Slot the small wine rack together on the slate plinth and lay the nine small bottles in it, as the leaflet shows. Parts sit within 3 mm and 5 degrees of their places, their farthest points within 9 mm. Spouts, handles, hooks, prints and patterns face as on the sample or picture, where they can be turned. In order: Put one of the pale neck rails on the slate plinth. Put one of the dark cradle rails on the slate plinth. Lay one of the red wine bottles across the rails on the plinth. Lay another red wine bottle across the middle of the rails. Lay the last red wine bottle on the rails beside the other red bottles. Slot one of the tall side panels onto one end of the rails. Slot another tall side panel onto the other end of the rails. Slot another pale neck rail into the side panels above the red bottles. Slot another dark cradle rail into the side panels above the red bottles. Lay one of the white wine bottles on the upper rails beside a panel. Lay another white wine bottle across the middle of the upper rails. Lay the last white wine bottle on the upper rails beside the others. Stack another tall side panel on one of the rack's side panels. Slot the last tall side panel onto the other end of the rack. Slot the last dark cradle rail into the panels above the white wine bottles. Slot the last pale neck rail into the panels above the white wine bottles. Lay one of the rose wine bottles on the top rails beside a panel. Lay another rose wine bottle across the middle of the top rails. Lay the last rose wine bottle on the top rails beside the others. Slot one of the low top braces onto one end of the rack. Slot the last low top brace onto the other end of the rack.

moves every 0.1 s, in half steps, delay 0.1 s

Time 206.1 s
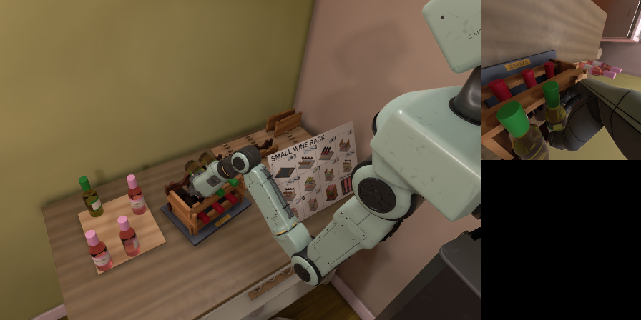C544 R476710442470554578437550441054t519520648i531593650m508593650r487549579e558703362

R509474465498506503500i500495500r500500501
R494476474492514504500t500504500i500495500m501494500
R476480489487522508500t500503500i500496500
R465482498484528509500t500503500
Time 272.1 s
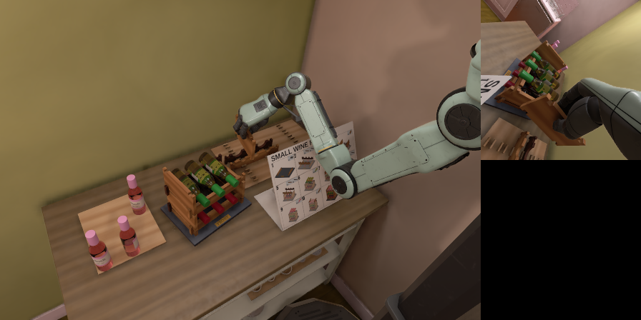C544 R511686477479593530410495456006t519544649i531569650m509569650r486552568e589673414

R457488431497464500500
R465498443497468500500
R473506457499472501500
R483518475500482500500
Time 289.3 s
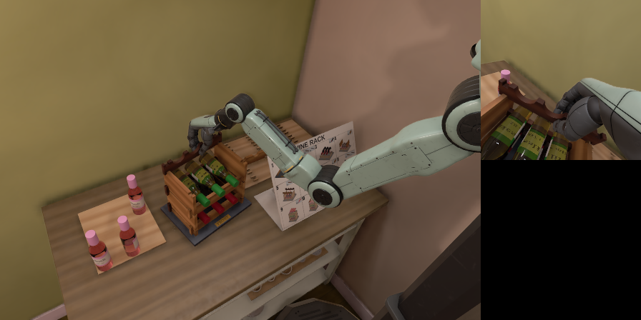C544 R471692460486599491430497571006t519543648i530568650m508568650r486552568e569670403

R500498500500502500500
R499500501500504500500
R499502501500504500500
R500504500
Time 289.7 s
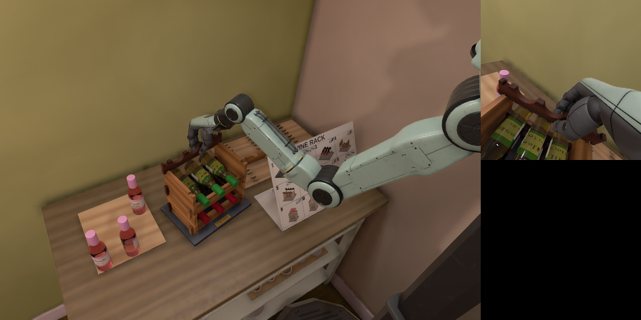C544 R470692460486599491431497573006t519543648i530568650m508568650r486552568e569669403

R500508500
R500508500
R501510499t503523492
R501512501
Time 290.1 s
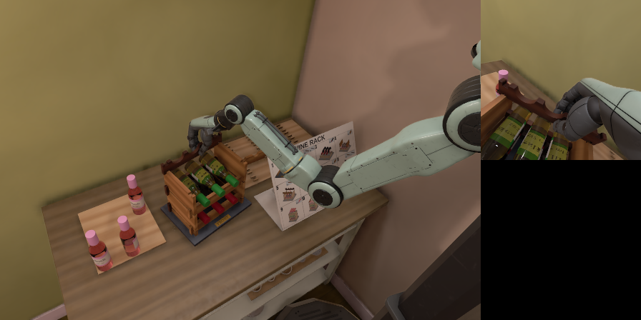C544 R470692460486599492432496573006t519543648i530568650m508568650r486552568e569670403

R500514500
R500516497
R500518497
R501520499
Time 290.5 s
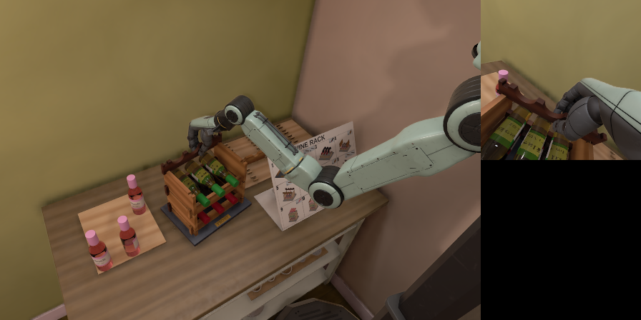C544 R470693460485599492432496573006t519543648i530568649m508568649r486552568e569670402

hold
R500520500
hold
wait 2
R500514500
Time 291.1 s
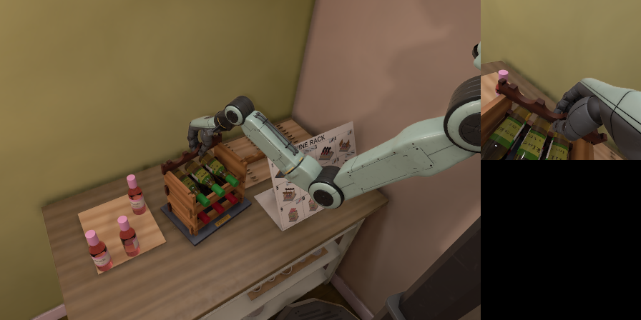C544 R470693460485599492432496573006t519543648i530568649m508568649r486552568e569670402

R500510500
R500506500
R500500500
R500498500
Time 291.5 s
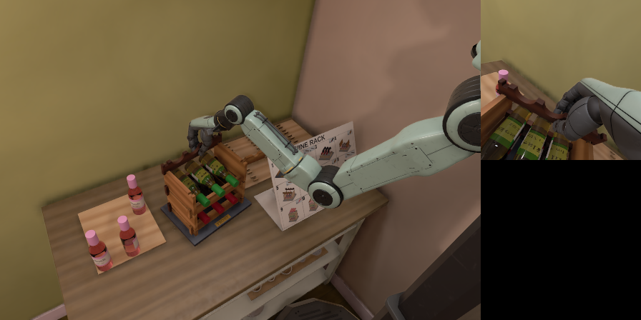C544 R470692460486599492432496573006t519543648i530568649m508568649r486552568e569670403

R501498499
R503498497500502500500
R503500500
R503502500
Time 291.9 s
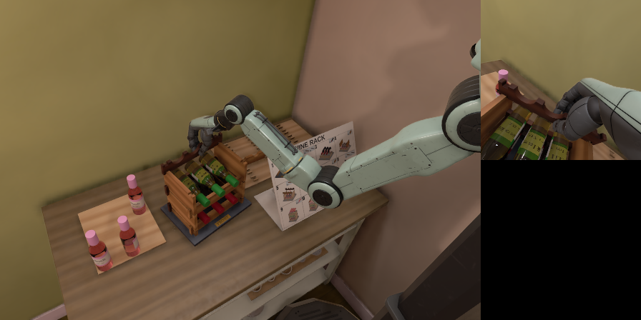C544 R470692460486599492432497573006t519543648i530568650m508568650r486552568e569670402

R501504501
R499502501
R497502500
R497504497
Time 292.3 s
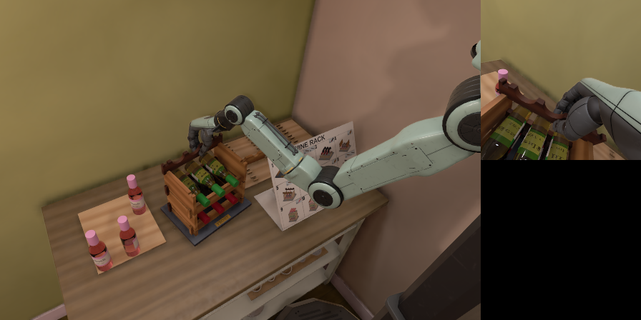C544 R471693460486599492432497573006t519543648i530568650m508568650r486552568e569670402

R500504497
R501504499
R501506501
R500510503
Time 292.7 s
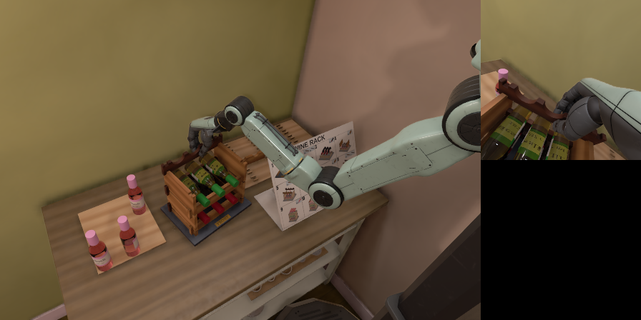C544 R471693460486599492432497573006t519543648i530568650m508568650r486552568e569670402

R499508499
R497504497
R499504499499500501500
hold
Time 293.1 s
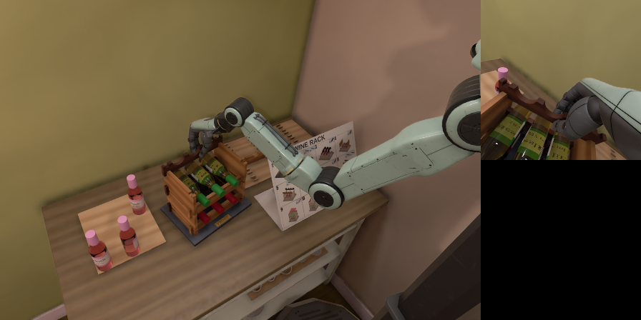C544 R471695460486599492432497574006t519543648i530568650m508568650r486552568e570670402

R499504499
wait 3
R497504497t502517494i499493497m499491496
Rt501506498i500497499m500497499
R497502497t500499500i500501500m500501500
hold
Ri500501500m500501500
Rt500499500i500501500m500501500
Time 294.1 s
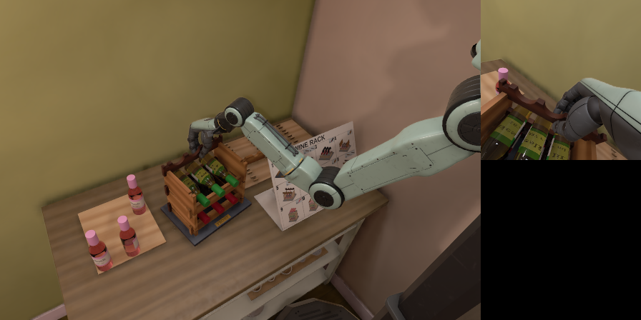C544 R470695460486599491432497574009t519541648i531569650m508570650r486552568e570670402

R500500500t500497500i500503500m500503500
Rt501494500i500506500m500507500r500499503
Rt501495500m500506500r500498507
Rt500498500m500503500r500497508
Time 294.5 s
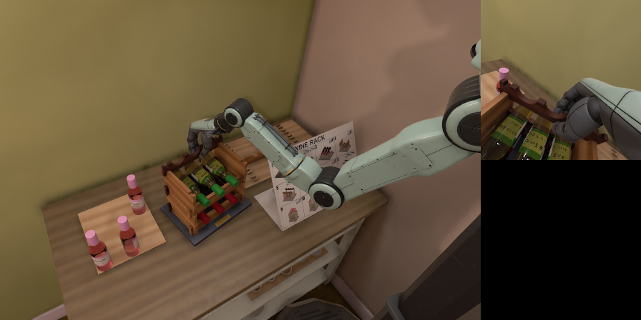C544 R470695460486599491432497573015t519538648i531573650m508573650r486551568e570670402

R500496500r500498508
R500480500
R500462500r500500503
R500446503
